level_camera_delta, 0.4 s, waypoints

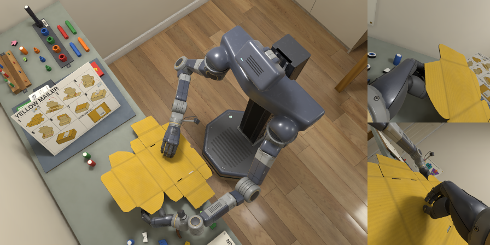R -143 1459 368, -32 70 -64, 3 -67 -74, 10, tips 16 36 124, 21 61 125, 4 60 125, -12 61 122, -28 63 109. L -234 1405 117, -60 35 72, 79 10 60, 27, tips 15 -26 125, 21 -68 125, 4 -68 125, -12 -68 121, -28 -70 109. Base. Camera 2372, -5 94 34, 100 5 0

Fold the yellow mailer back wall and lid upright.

R482511486497503500504t497495501i501500500m500500500r500500500 L500500500500500500499t501500500i500500500m500500500r500500500l500499500 B500500500
